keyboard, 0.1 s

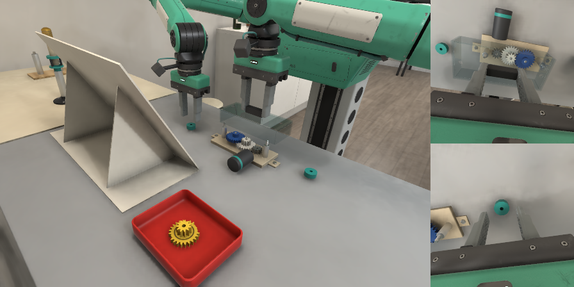R -64 305 681, 0 100 0, -73 0 68, 45. L 99 223 544, 0 100 0, -73 0 68, 47. Base. Camera 354, 1 51 86, 100 -3 0

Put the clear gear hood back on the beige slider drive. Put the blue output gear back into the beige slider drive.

L> a4 f11 w7 x10
